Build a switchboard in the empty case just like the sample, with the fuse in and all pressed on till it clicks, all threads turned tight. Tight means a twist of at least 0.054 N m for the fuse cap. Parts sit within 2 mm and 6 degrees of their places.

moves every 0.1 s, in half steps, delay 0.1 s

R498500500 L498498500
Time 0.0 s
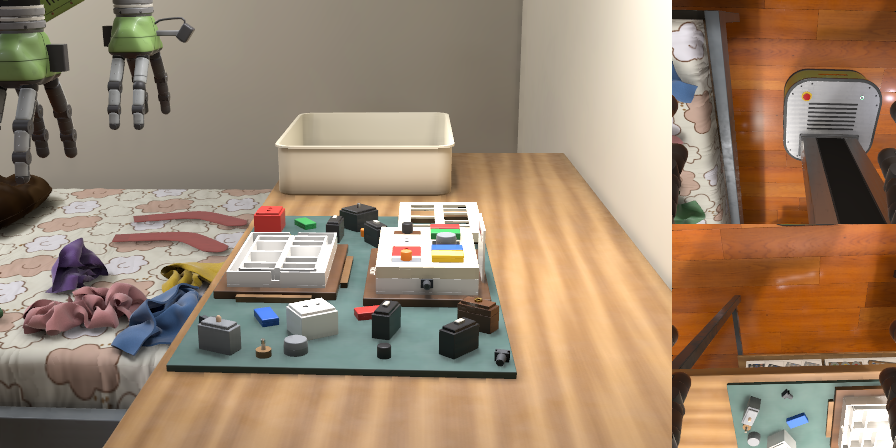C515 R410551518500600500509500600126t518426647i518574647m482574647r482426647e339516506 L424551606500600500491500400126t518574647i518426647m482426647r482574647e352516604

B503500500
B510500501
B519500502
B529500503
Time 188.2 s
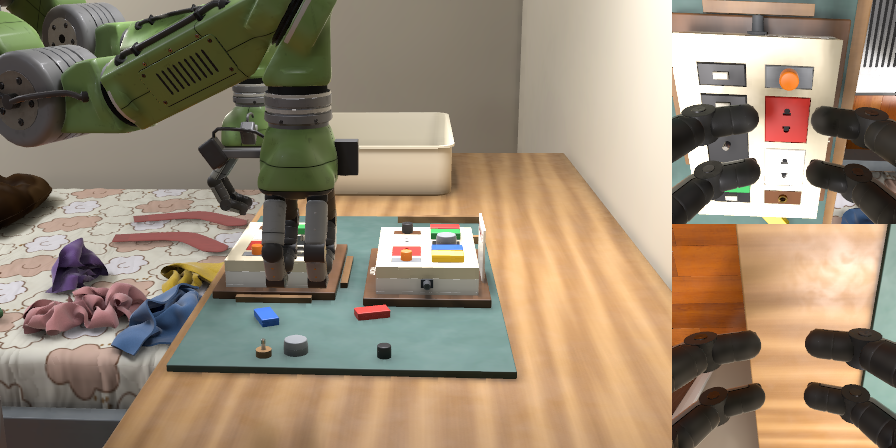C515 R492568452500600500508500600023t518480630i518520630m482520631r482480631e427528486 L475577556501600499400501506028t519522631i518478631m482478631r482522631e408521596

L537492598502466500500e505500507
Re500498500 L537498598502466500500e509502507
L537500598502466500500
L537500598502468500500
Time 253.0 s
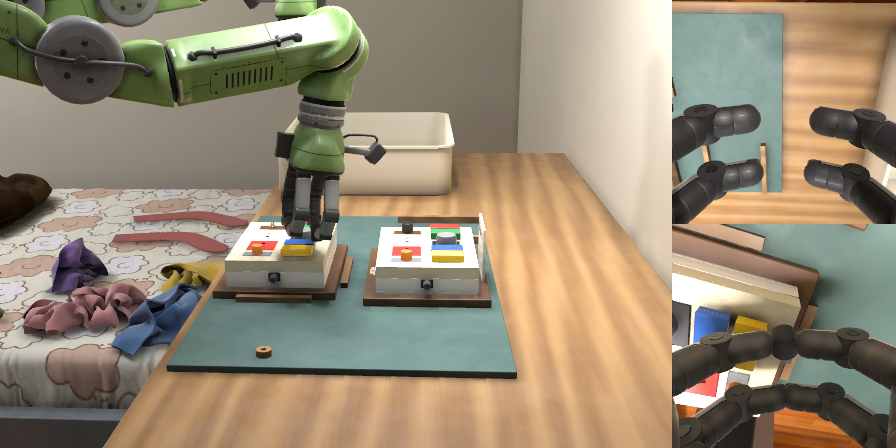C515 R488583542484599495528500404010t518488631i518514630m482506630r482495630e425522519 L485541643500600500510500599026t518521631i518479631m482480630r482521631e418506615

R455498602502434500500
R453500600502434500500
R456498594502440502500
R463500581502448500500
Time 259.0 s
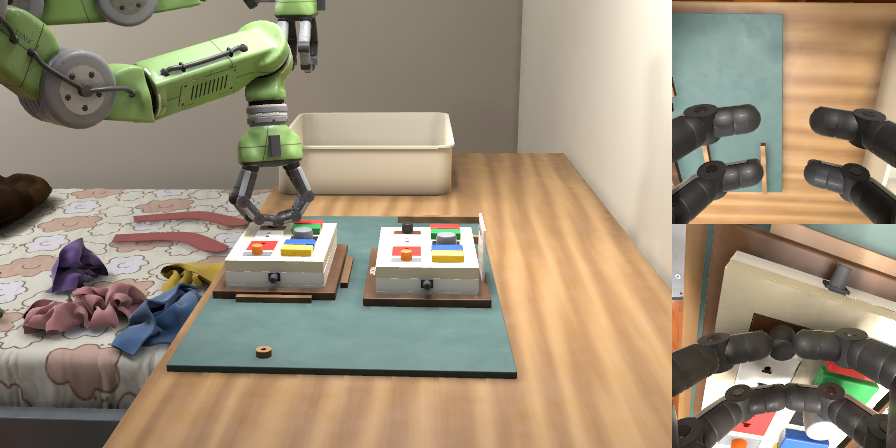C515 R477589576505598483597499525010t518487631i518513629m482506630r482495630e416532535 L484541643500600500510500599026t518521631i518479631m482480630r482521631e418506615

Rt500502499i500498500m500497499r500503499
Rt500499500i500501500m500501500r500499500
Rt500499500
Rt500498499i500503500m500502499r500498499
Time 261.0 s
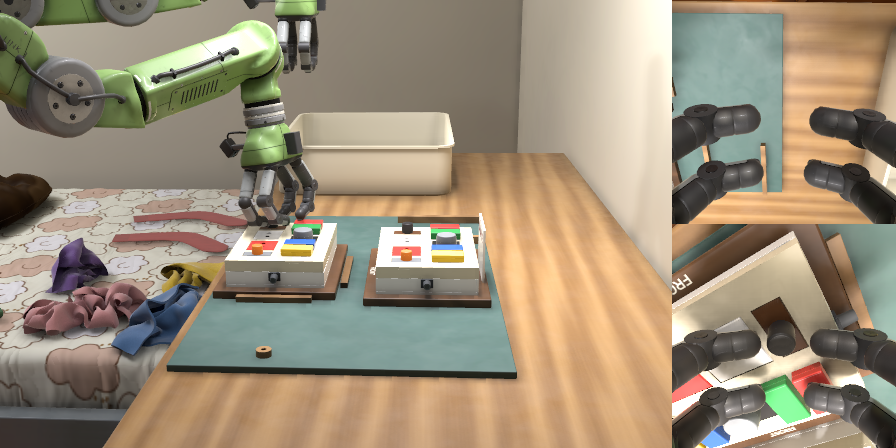C515 R481589578515598492546500589025t519480630i518522631m482519631r482480630e413534532 L485541643500600500510500599026t518521631i518479631m482480630r482521631e418506615

R501500512500402500500
R500498514500402500500
R495500513500402500500
R493498513502404500500
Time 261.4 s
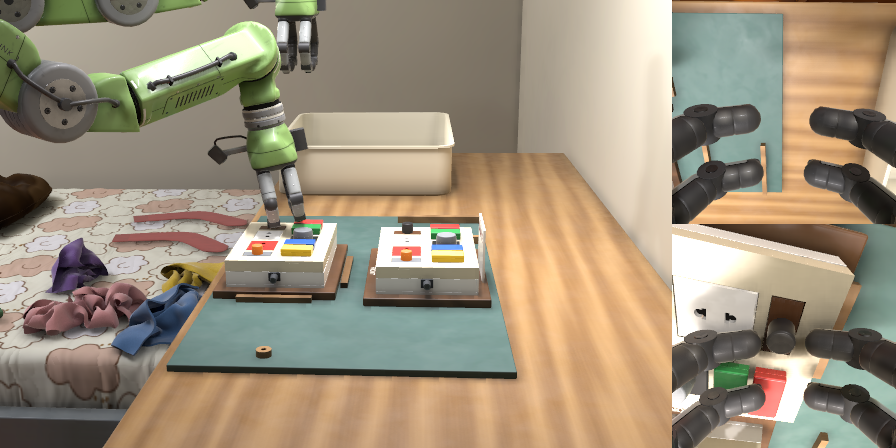C515 R481589581517599503477501597023t519480630i518520631m482519631r482480630e412535529 L485541643500600500510500599026t518521631i518479631m482480630r482521631e418506615

R489498511502404500500
R489498509500402500500
R487498508500402500500
R485498506500402500500
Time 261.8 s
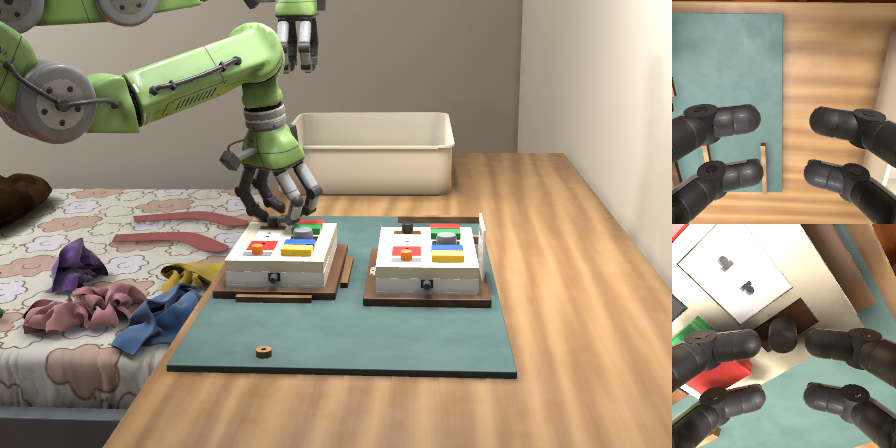C515 R479589584510599514419500559023t519480630i518520631m482519631r482480630e412535528 L485541643500600500510500599026t518521631i518479631m482480630r482521631e418506615

R484498502500404500500
R484498500500404500500
R484500498500402500500
R481500496500400500500
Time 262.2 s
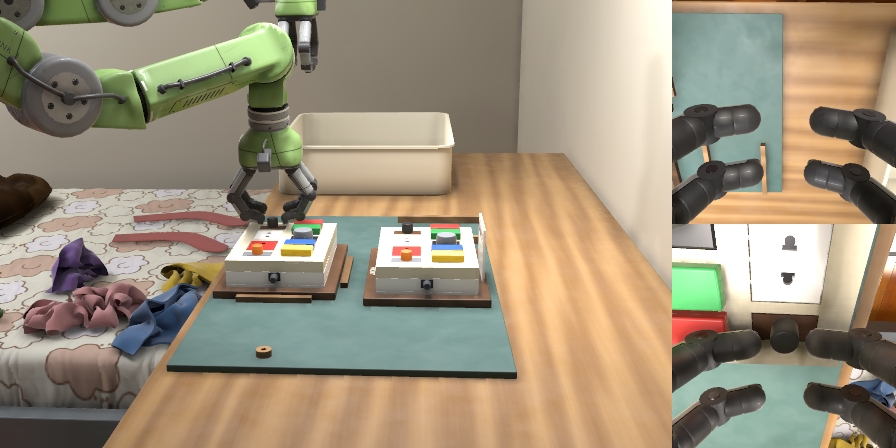C515 R476589585499599517400500493023t519480630i518520631m482519631r482480630e414533528 L485541643500600500510500599026t518521631i518479631m482480630r482521631e418506615

R483502494500402500500
R485502492500402500500
R489502489500404500500
R488500487500404500500
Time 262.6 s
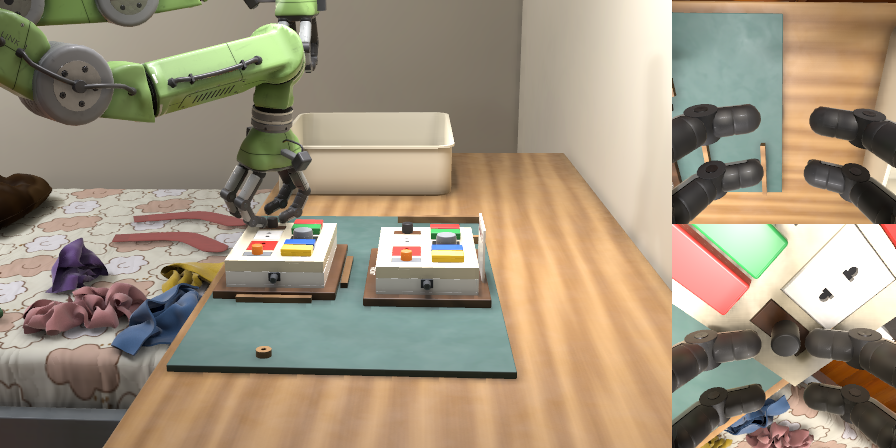C515 R473590584488599512429500430023t519480630i518520631m482519631r482480630e417530530 L485541643500600500510500599026t518521631i518479631m482480630r482521631e418506615

R490498485500402500500
R492498483500402500500
R496498482500402500500
R498498484500402500500
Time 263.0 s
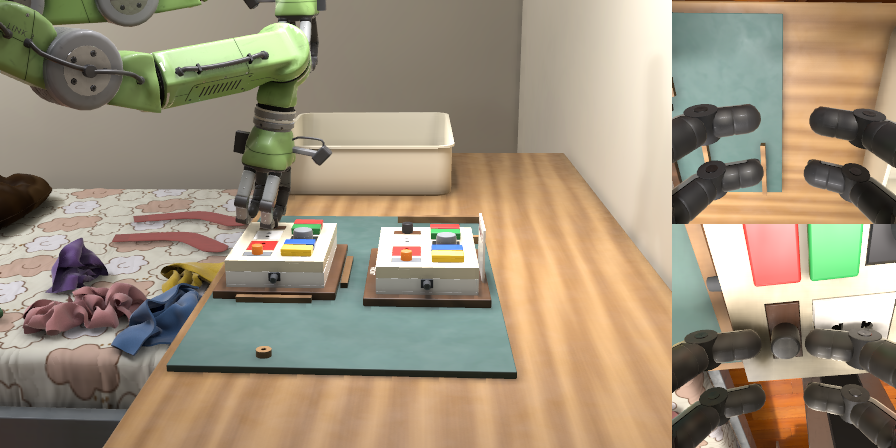C515 R471590580483599502491500400023t519480630i518520631m482519631r482480630e420526532 L485541643500600500510500599026t518521631i518479631m482480630r482521631e418506615

R502496484500402500500
R504496483500402500500
R506496485500402500500
R507496487498406500500
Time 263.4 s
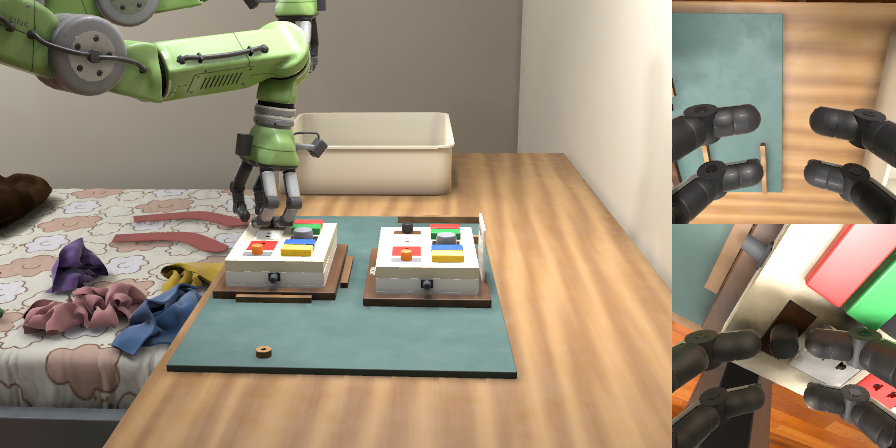C515 R472590577486599490558500419023t519480630i518520631m482519631r482480630e421522535 L485541643500600500510500599026t518521631i518479631m482480630r482521631e418506615

R505496491498426500500
R503498494500452500500
R502500496500476500500
hold
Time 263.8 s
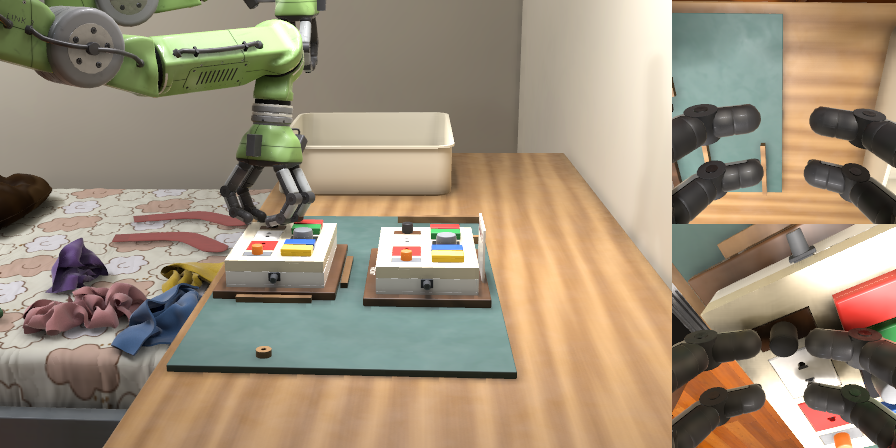C515 R474589575492598484589500454023t519480630i518520631m482519631r482480630e420520536 L485541643500600500510500599026t518521631i518479631m482480630r482521631e418506615

hold
hold
Rt500504500i500495500m500495500r500505500
hold
Ri500495500m500495500
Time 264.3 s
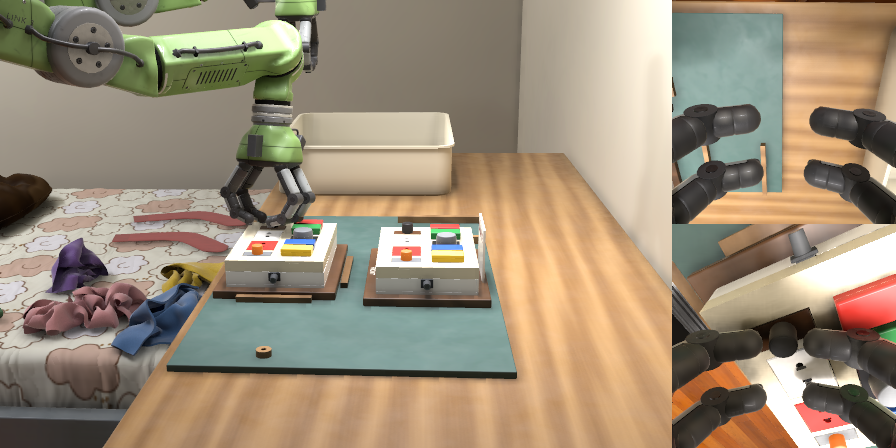C515 R474589575492598484589500455019t519482630i518518630m482517631r482482630e420520536 L485541643500600500510500599026t518521631i518479631m482480630r482521631e418506615

Rt500503500i500495500m500495500r500505500
Rt500503500i500495500m500495500r500505500
Rt500503500i500495500m500495500
Rt500498500i500500499m500495500r500505500
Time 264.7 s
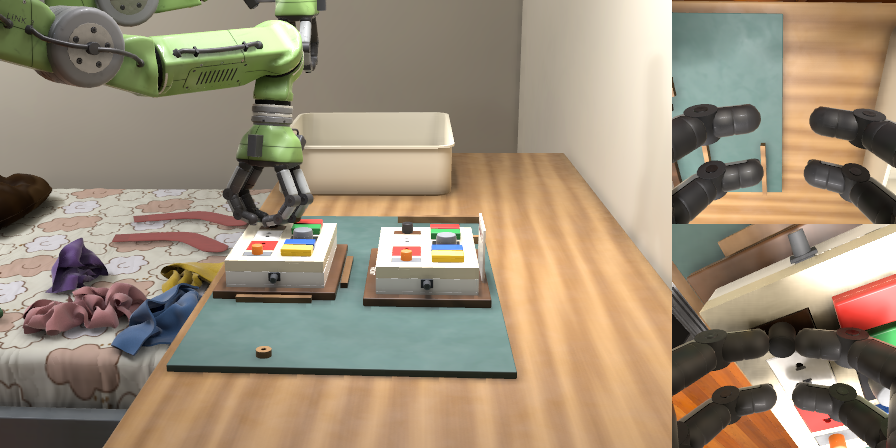C515 R474589575492598484589500455012t519485631i518514631m482512631r482488630e420520536 L485541643500600500510500599026t518521631i518479631m482480630r482521631e418506615

Ri500501499m500495500r500505500
Rm500495500r500505500
Rm500496500r500505500
Rt500505498i500495498m500497497r500503498
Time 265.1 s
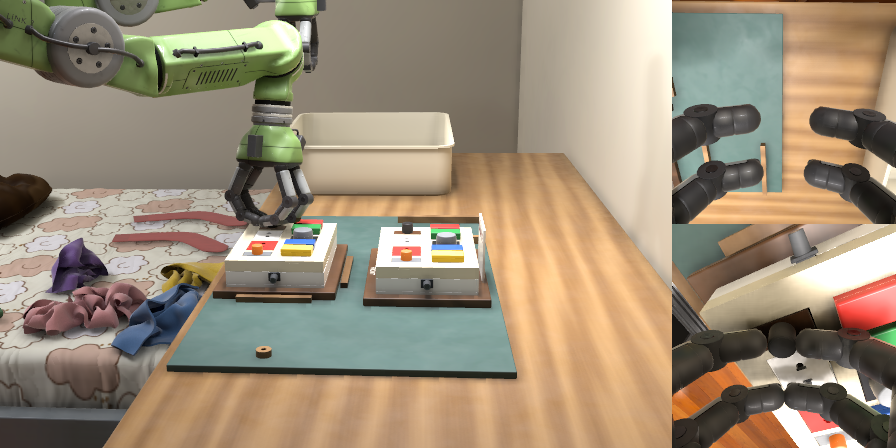C515 R474589575492598484589500455015t519483631i518514630m482507631r482493631e420520536 L485541643500600500510500599026t518521631i518479631m482480630r482521631e418506615

Rt500508497i500491496m500493495r500507495
Rt500509496i500488494m500490493r500509493
hold
R496498498500508500500t500508497i500487494m500489494r500510494
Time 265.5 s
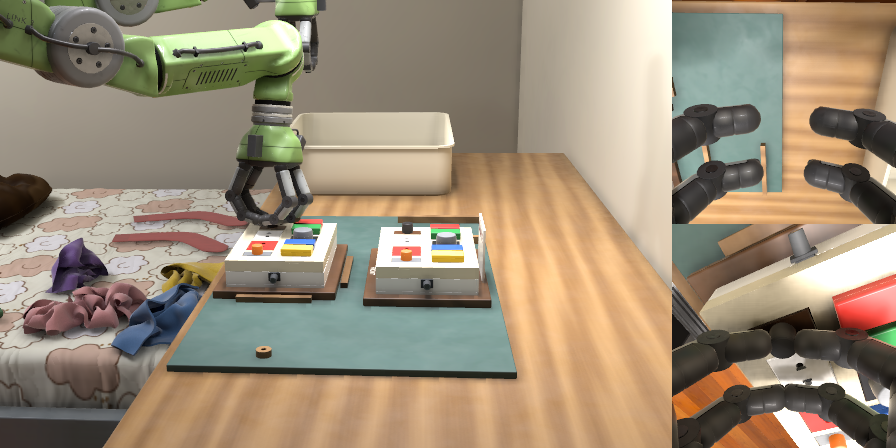C515 R474589575492598484589500455010t519487630i518513630m482506630r482494630e420520536 L485541643500600500510500599026t518521631i518479631m482480630r482521631e418506615

R494498499500522500500
R492496503502546500500
R489498505502574500500t499507496i500487493
R489498509500590500500
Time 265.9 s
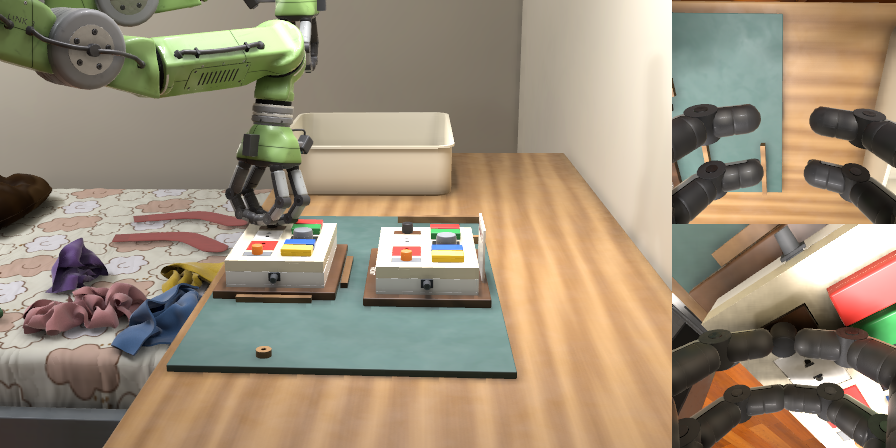C515 R473589576489598487576500435010t519487631i518513631m482505630r482494629e420520536 L485541643500600500510500599026t518521631i518479631m482480630r482521631e418506615

R489498511500596500500
R491498513500598500500
R493498513502598500500
R495498513502598500500
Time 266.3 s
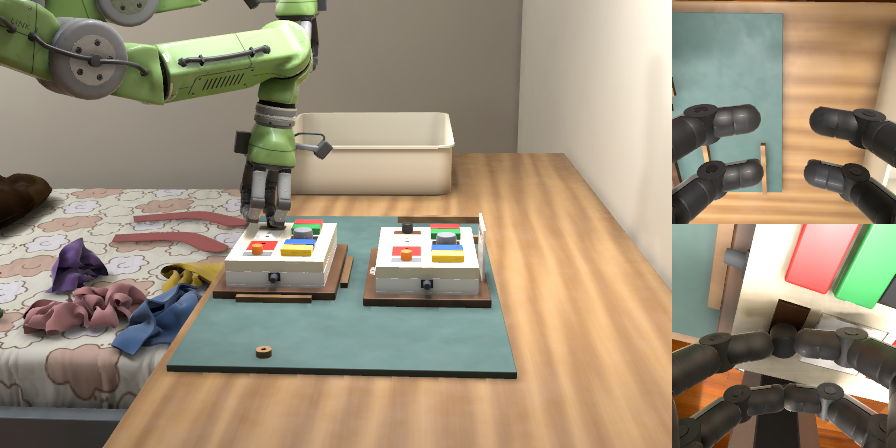C515 R471589579483598497517500401010t518487631i518513631m482505630r482494629e421523534 L485541643500600500510500599026t518521631i518479631m482480630r482521631e418506615

R498498514500596500500
R502498514500596500500
R504498514500598500500
R505498511502598498500
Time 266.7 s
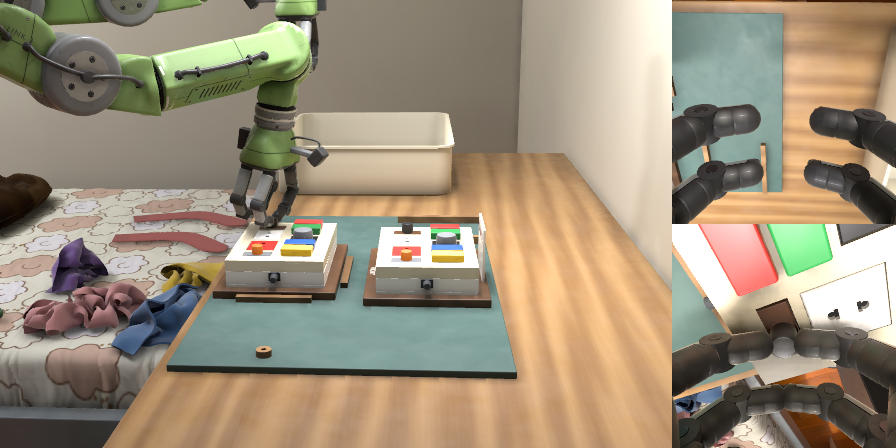C515 R472589582485598509449500414010t518487631i518513631m482505630r482494629e419527531 L485541643500600500510500599026t518521631i518479631m482480630r482521631e418506615

R509498511502598498500
R511498509500596500500
R513498507500596500500
R513498505500598498500
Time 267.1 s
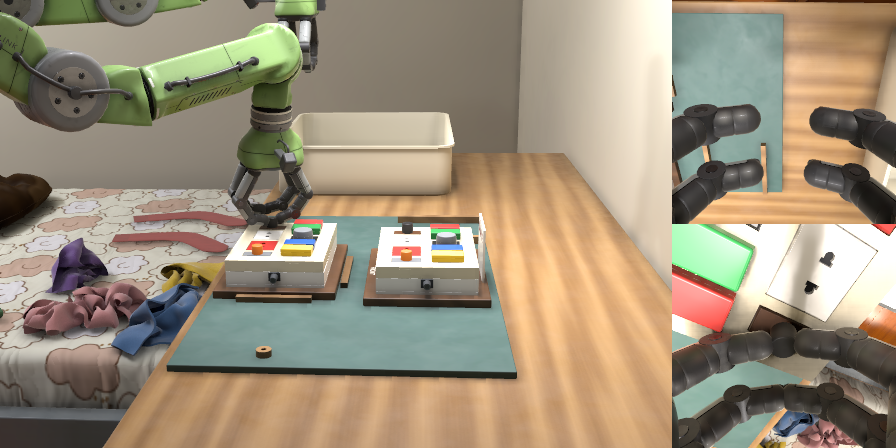C515 R474589584494598516405499468010t518487631i518513631m482505630r482494629e416532529 L485541643500600500510500599026t518521631i518479631m482480630r482521631e418506615

R514498502502598498500
R514498498502598498500
R514498496500598498500
R513498494500598498500
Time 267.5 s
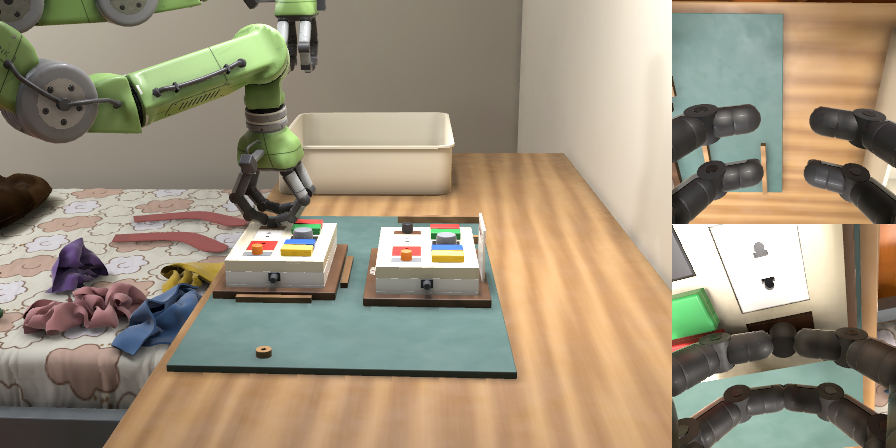C515 R478589584506598516407500538010t518487631i518513631m482505630r482494629e413535527 L485541643500600500510500599026t518521631i518479631m482480630r482521631e418506615

R513498490500596500500
R511498489500596500500
R509498487500598498500
R506496485500598498500i499487493
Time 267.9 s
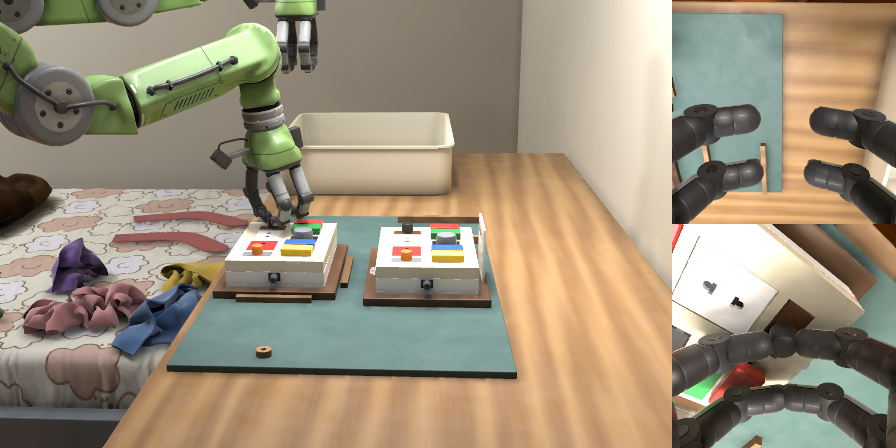C515 R480589582515599508453500588010t518487631i518513631m482505630r482494629e411536528 L485541643500600500510500599026t518521631i518479631m482480630r482521631e418506615

R504496483500598498500i499487493
R502498484500598498500i499487493
R498498484500598500500i499487492
R496498484500598500500i498487493
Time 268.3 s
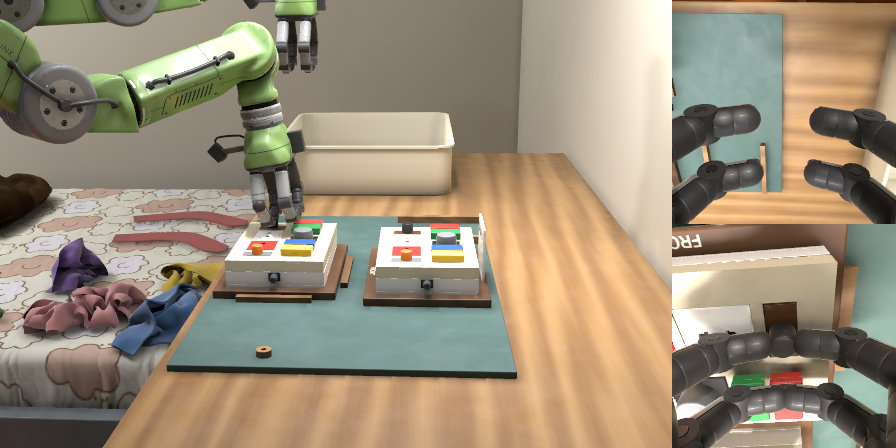C515 R481589579517598497522499598010t518487631i518513631m482505630r482494629e412536530 L485541643500600500510500599026t518521631i518479631m482480630r482521631e418506615

R494498485498598500500i498487492
R490496485498598500500i498487493
R488496487500598500500i498487493
R489498489500586500500i498487492
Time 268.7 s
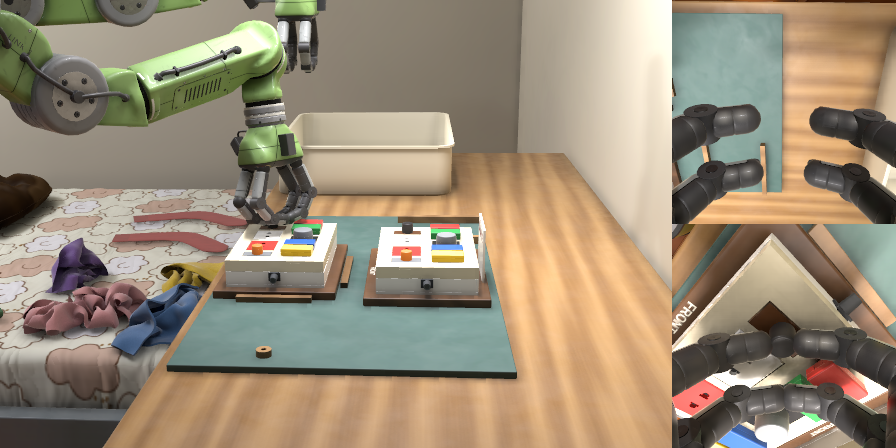C515 R479589576510598486580500560010t518487631i518513631m482505630r482494629e414534533 L485541644500600500510500599026t518521631i518479631m482480630r482521631e418506615

R491498493500562500500t501508495i498487492
R493498495500536500500i498487492
Ri498487492
Ri498487492
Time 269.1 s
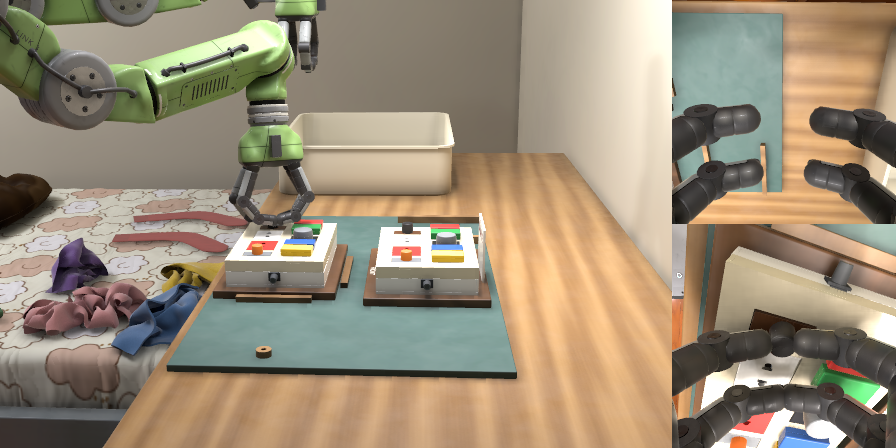C515 R477589575504598483597500524010t519487631i518513631m482505630r482494629e417532534 L485541643500600500510500599026t518521631i518479631m482480630r482521631e418506615

R498498498500500500500i498487493
Ri498487493
Ri498487493
Rt500504498i499493496m500495497r500505497
Rt500499500i500499500m500499500r500501500
Ri500501500m500501500r500499500
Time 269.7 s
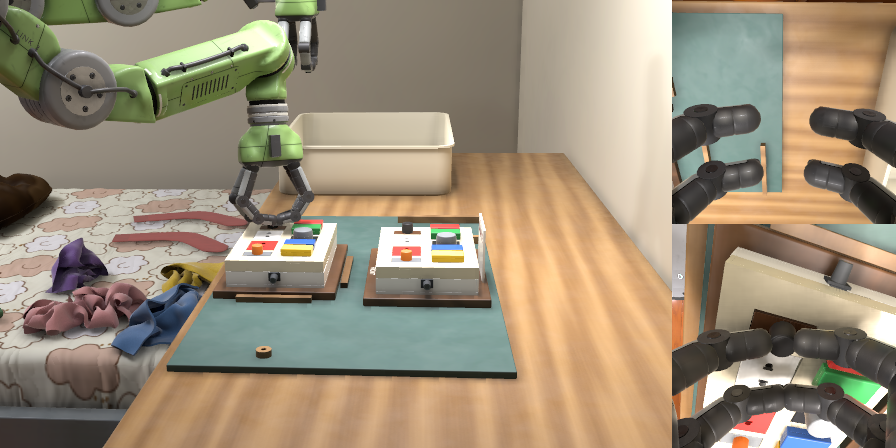C515 R477589575504598483597500524010t519486631i518513631m482505630r482494630e417532535 L485541643500600500510500599026t518521631i518479631m482480630r482521631e418506615

Rt500498500i500502500m500501500r500499500
Rt500498499i500503499m500502499r500498499
Rt500497499m500503499r500498499
Rt500494500i500507500m500512500r500489500
Rt500496500i500505500
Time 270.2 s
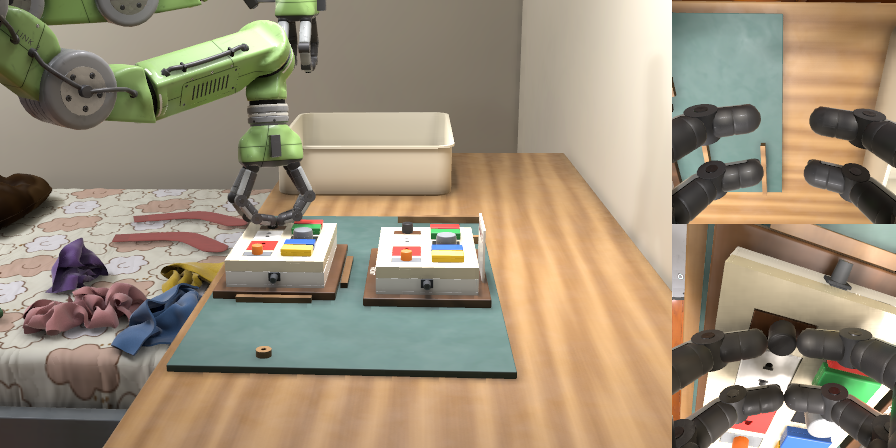C515 R477589575504598483597500524016t519483630i518516631m482508630r482491629e417532535 L485541643500600500510500599026t518521631i518479631m482480630r482521631e418506615

Rt499499500i500503500
Rr500496501
hold
Rm500501500
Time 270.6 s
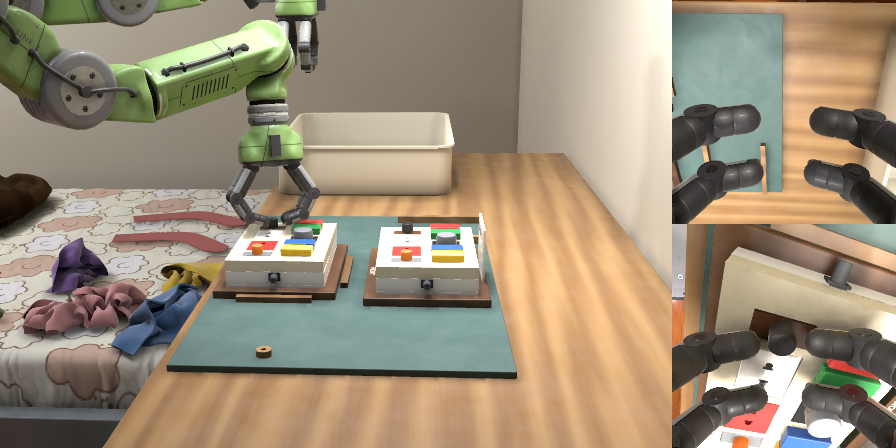C515 R477589575504598483597500524023t518480630i518520631m482519630r482481630e417532535 L485541643500600500510500599026t518521631i518479631m482480630r482521631e418506615

R500498498500492500500
R502498498500478500500
R504498502500454500500
R508498503500426498500
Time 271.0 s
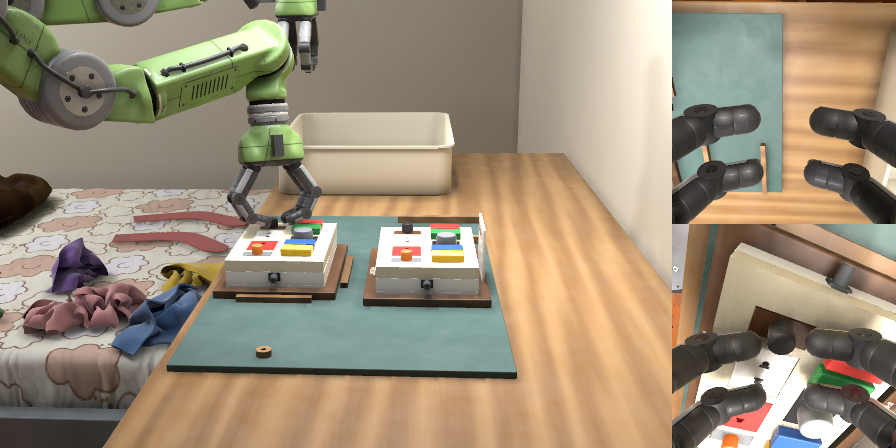C515 R478589575506598483594500534023t518480630i518520631m482519630r482481631e416532534 L485541643500600500510500599026t518521631i518479631m482480630r482521631e418506615

R509498507500408500500
R507500509500404500500
R507498511500402500500
R505500511500402500500
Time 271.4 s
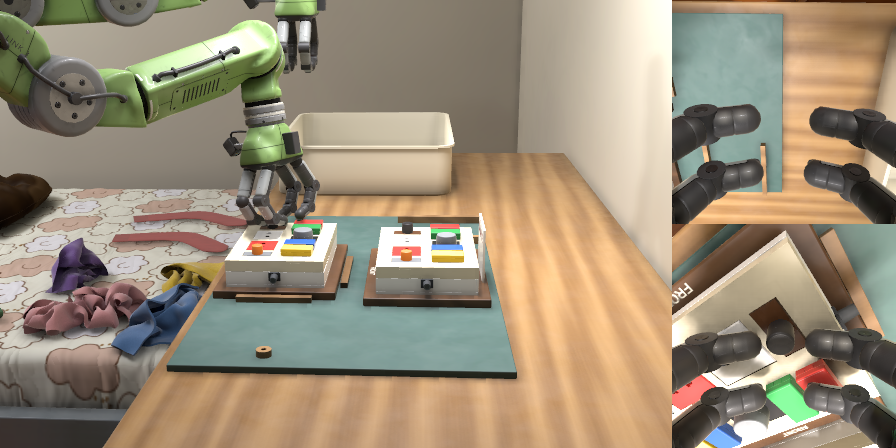C515 R480589577515598490554500584023t518480630i518520631m482519630r482481631e414534532 L485541643500600500510500599026t518521631i518479631m482480630r482521631e418506615

R504498514502402500500
R497500512502402500500
R495498513500402500500
R493498513500402500500
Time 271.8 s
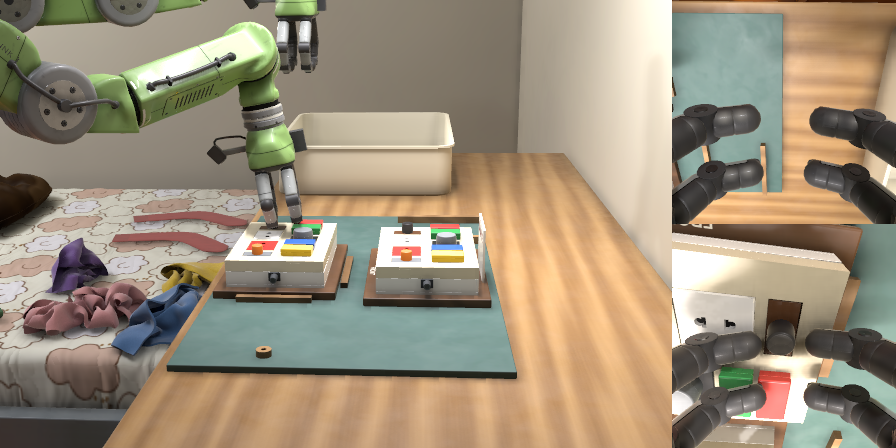C515 R481589581517598503486500599023t518480630i518520631m482519630r482481631e412536529 L485541643500600500510500599026t518521631i518479631m482480630r482521631e418506615

R491500511500402500500
R489498509500402500500
R489496509502402500500
R487498508502402500500
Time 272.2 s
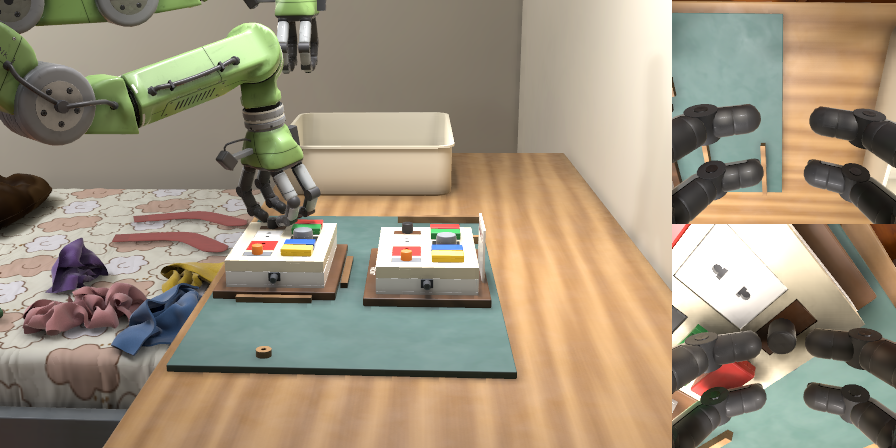C515 R479589584511599513424500566023t518480630i518520631m482519630r482481631e412536528 L485541643500600500510500599026t518521631i518479631m482480630r482521631e418506615

R484498504500402500500
R482498500500402500500
R482500500500402500500
R484498498500402500500
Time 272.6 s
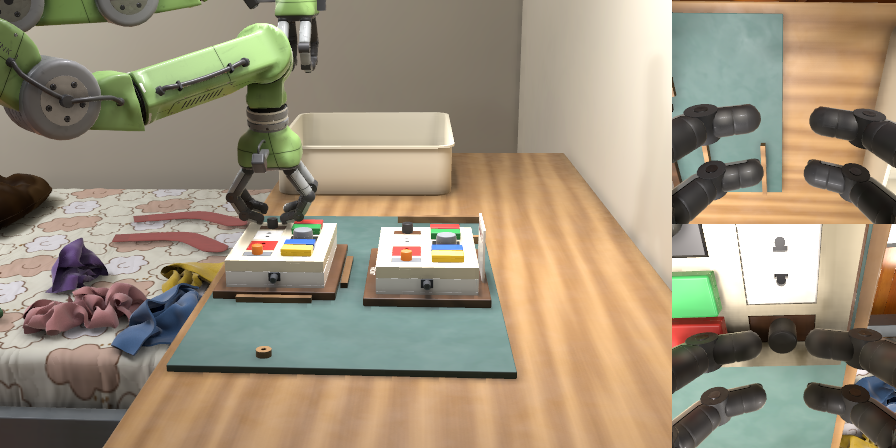C515 R476589585500598517400500501023t518481630i518520631m482519630r482481631e414534528 L485541643500600500510500599026t518521631i518479631m482480630r482521631e418506615

R485498494500402500500
R485498492500402500500
R487500489500402500500
R488498487500400500500
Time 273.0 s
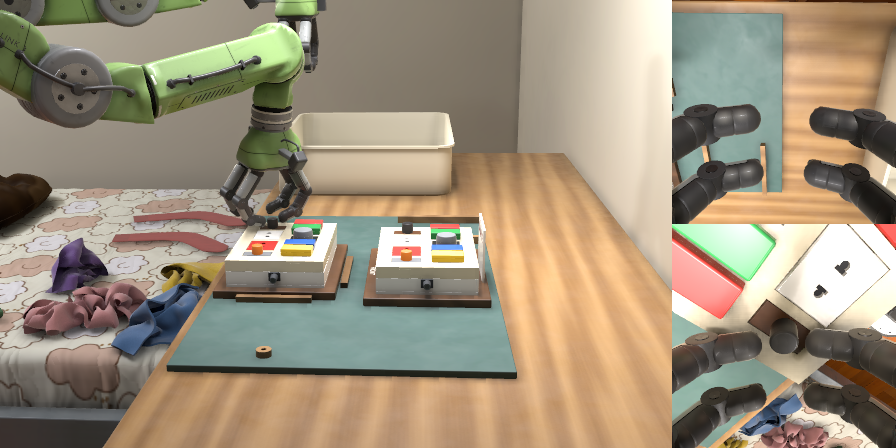C515 R473589584489599513424500435023t518481630i518520631m482519630r482481631e417531529 L485541643500600500510500599026t518521631i518479631m482480630r482521631e418506615

R490498485500402500500
R490498483500402500500
R494498485500414500500
R497498490500438500500
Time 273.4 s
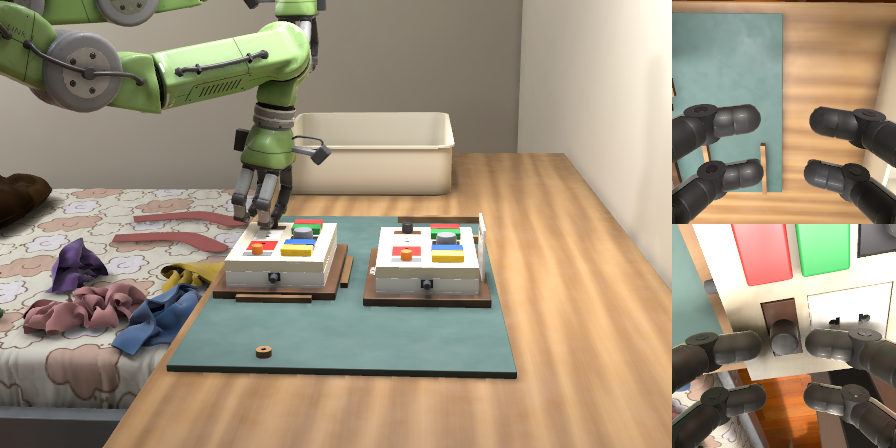C515 R471589581483598503484500401023t518481630i518520631m482519630r482481631e420527532 L485541643500600500510500599026t518521631i518479631m482480630r482521631e418506615

R497498494500464500500
hold
R498500496500496500500
hold
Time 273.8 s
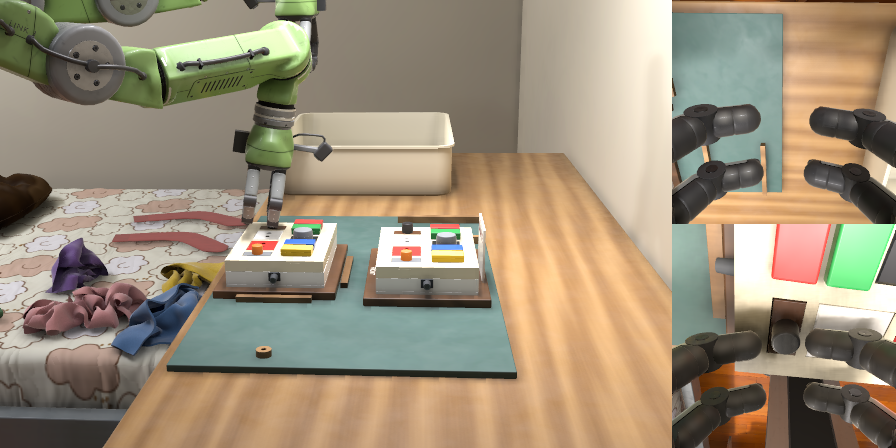C515 R471589580483598499507500400023t518481630i518520631m482519630r482481631e420525533 L485541643500600500510500599026t518521631i518479631m482480630r482521631e418506615

hold
R500496498t500505500i500495500m500495500r500505500
R500496496
Ri500495500m500495500r500505500
Rt500503500i500495500m500495500r500505500
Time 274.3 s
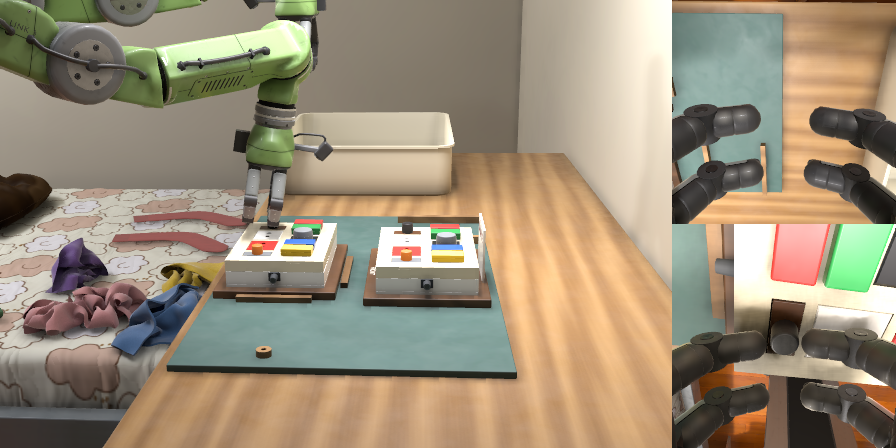C515 R471589579483598499507500400016t518484630i518517631m482516630r482484631e420524533 L485541643500600500510500599026t518521631i518479631m482480630r482521631e418506615

Ri500495500m500495500r500505500
Rt500498500i500499500m500495500r500505500
Rm500495500r500505500
R498498498500502500500i500501499m500495500r500505500
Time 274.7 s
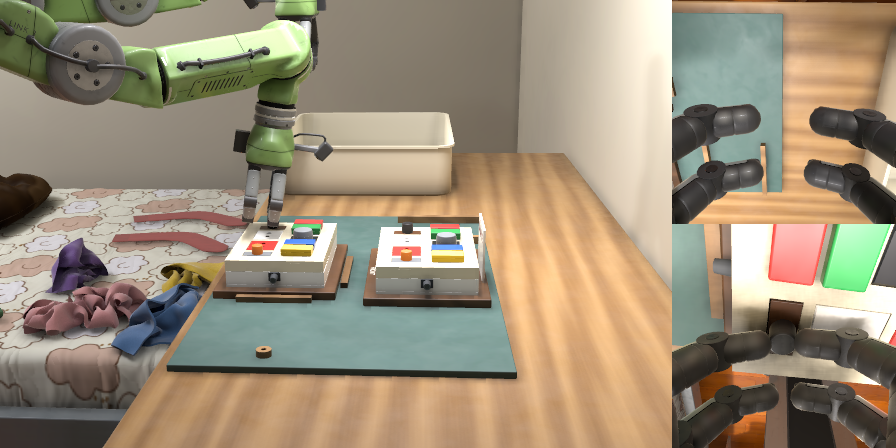C515 R471589579483598499507500400012t518485631i518514631m482511631r482489631e420524533 L485541643500600500510500599026t518521631i518479631m482480630r482521631e418506615

R498498500500516500500m500495500r500505500
R498498504500532500500t500503500i500497499m500499499r500502499
R499500508500558500500t500505499i500493498m500496497r500504497
R501498510500582500500t500503500i500498500m500497499r500503499
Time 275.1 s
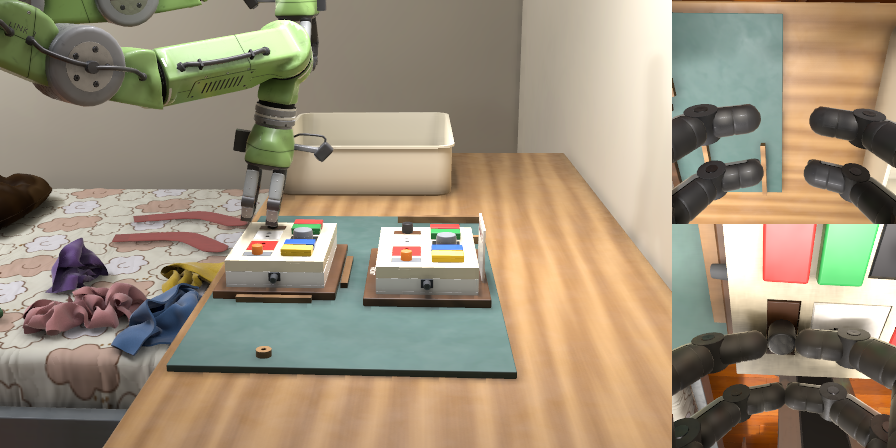C515 R471589580482598500496500400014t518484631i518514630m482507631r482493631e420525533 L485541643500600500510500599026t518521631i518479631m482480630r482521631e418506615

R503498512502594500500t500502499i500499499r500503499
R505500511502594498500t500504498i500496497m500495497r500506497
R507500509500594500500i500495497
R509498507500596500500i500494497m500494496
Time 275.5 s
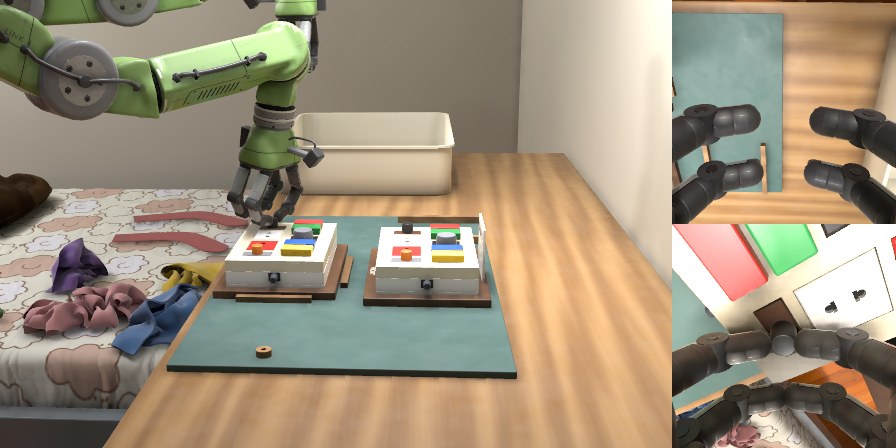C515 R472589583487598511438500422011t518486630i518514630m482506631r482494631e418529530 L485541643500600500510500599026t518521631i518479631m482480630r482521631e418506615

R511498505500596500500r500506497
R513498505500596500500m500494497
R512498503500594500500
R514498498500594498500
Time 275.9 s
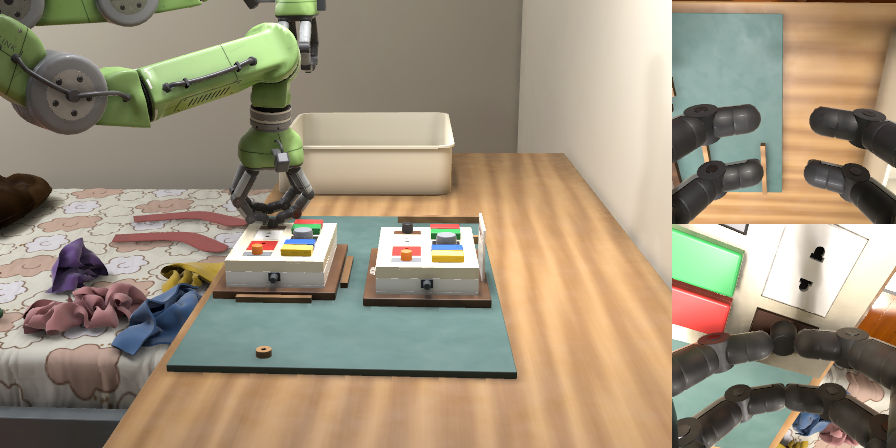C515 R475589584496599517402500479011t518487630i518514630m482506630r482495630e415533528 L485541643500600500510500599026t518521631i518479631m482480630r482521631e418506615

R514498496500596498500
R513498494502596498500
R513500492502596500500
R511500489500594500500
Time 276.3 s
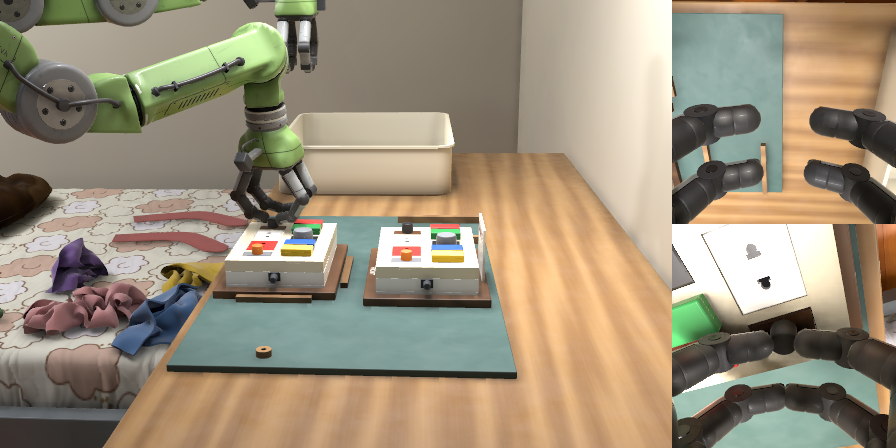C515 R478589584508598515411500546010t518487630i518514630m482506630r482495630e412535527 L484541643500600500510500599026t518521631i518479631m482480630r482521631e418506615

R509500487500594500500
R506500485500594500500
R504498483500596500500
R500500482500596500500
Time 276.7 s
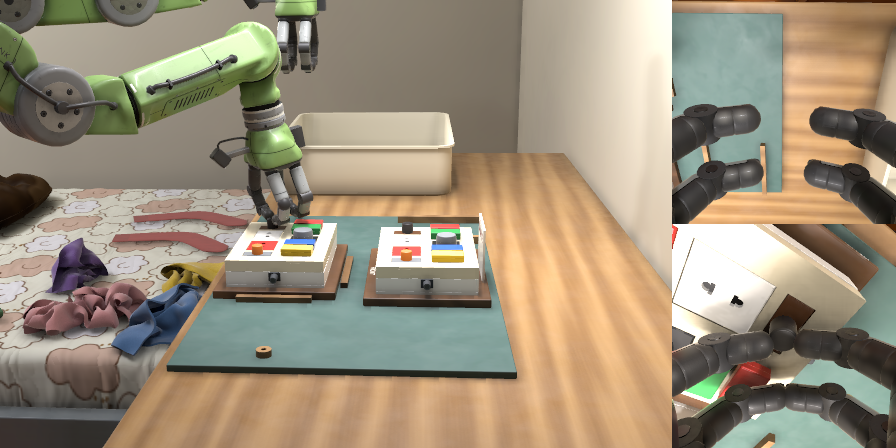C515 R481589582516598507460500592010t518487630i518513630m482506630r482495630e411536528 L485541643500600500510500599026t518521631i518479631m482480630r482521631e418506615

R496500482500596500500
R494500483500596500500
R490500485500594500500
R490500487500590500500
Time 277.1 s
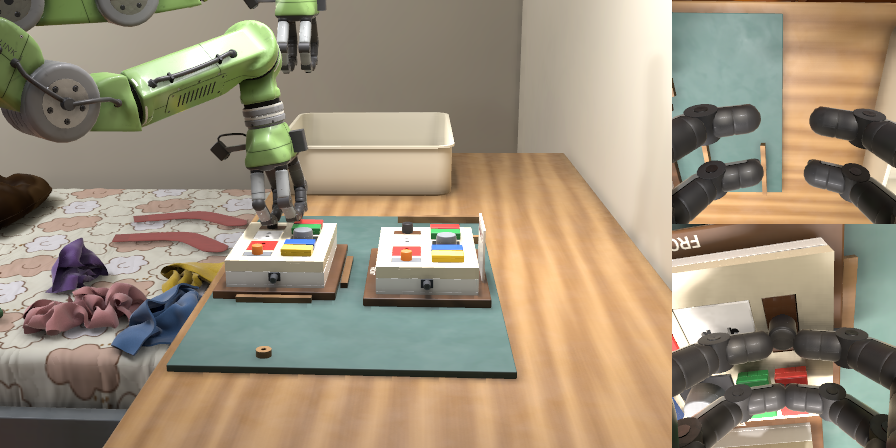C515 R481589578517598495528500596010t518487630i518513630m482506630r482495630e412535531 L485541643500600500510500599026t518521631i518479631m482480630r482521631e418506615

R491498489500572500500
R493498493500548500500
R496500496500524500500i500495499m500495498r500505498
Ri500496499
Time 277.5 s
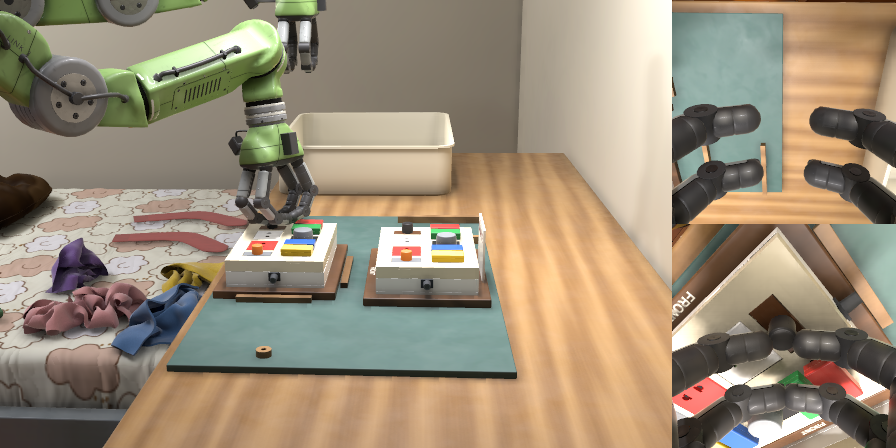C515 R480589576512599488572500569010t518487630i518513630m482506630r482495630e414534533 L485541643500600500510500599026t518521631i518479631m482480630r482521631e418506615

Ri500497499m500496498r500504498
Ri500496499
Rt501504498i500494497m500493496r500507496
Rt501508496i500489494m500488493r500512492
Rt500512493i500483490m500482488r500518487
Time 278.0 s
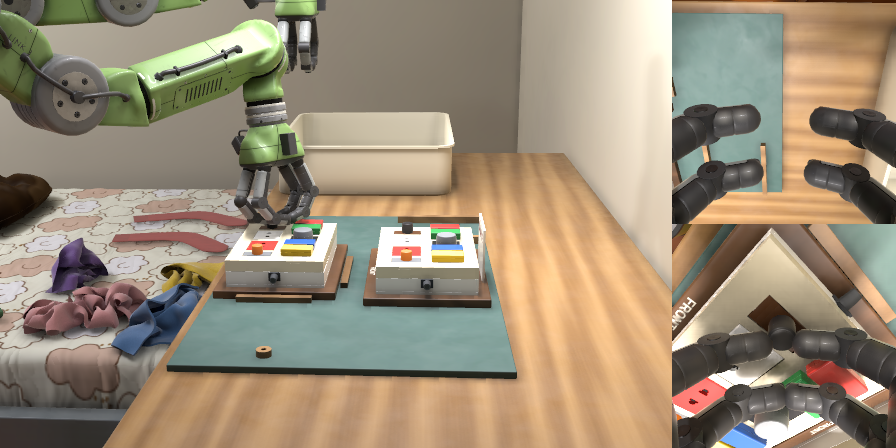C515 R480589576511599487575500567010t518487630i518513630m482506631r482494631e415534533 L485541643500600500510500599026t518521631i518479631m482480630r482521631e418506615

Ri500482490
Rt500513492m500482488r500518487
R498498498i500481489
R498498498500502498500
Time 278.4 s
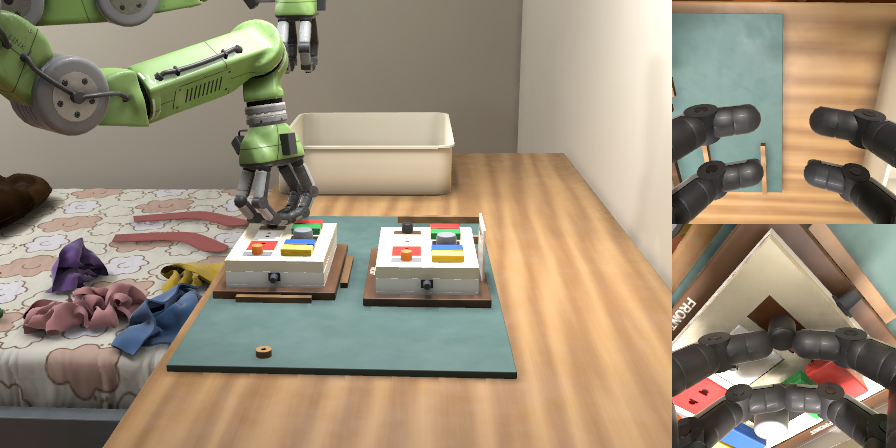C515 R480589576511599487575500567009t518487631i518513630m482505630r482495630e415534533 L485541643500600500510500599026t518521631i518479631m482480630r482521631e418506615

R496500496500514498500
R494500497500526500500
R494500497500530500500
R494500497500528500500
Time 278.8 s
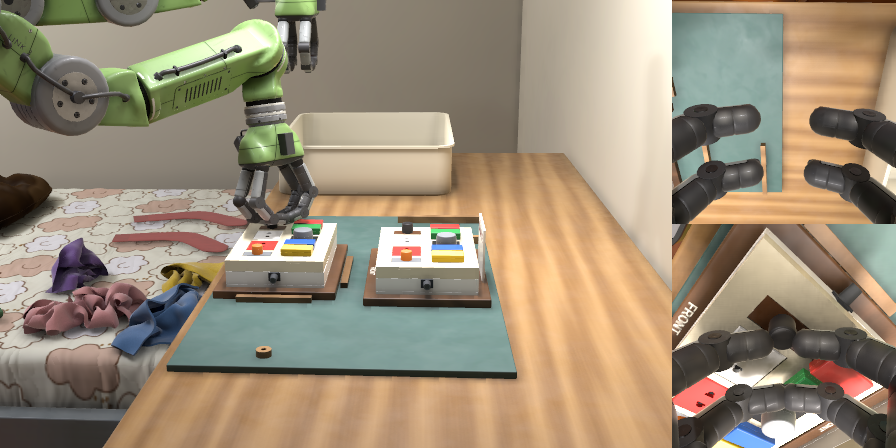C515 R479589575511598486580500560009t519487631i518513630m482505630r482495630e415534533 L485541643500600500510500599026t518521631i518479631m482480630r482521631e418506615

R496500496500520500500
R496500498500512500500
hold
hold
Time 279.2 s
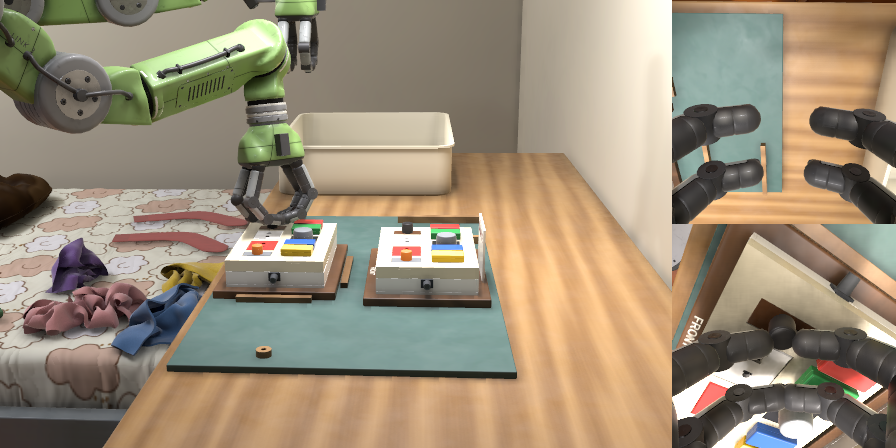C515 R479589575508598485588500547009t519487631i518513630m482505630r482495630e415533534 L485541643500600500510500599026t518521631i518479631m482480630r482521631e418506615

Rt500510494i500486492m500486491r500514491
Rt500503498i500495497m500495497r500505497
Rt500499500i500501500m500500501r500500501
Rt500498500m500501500r500499500
Rt500498500i500502500m500501499r500499499
Rt500498500i500503500m500502499r500498499
Rt500495499i500506500m500507499r500493499
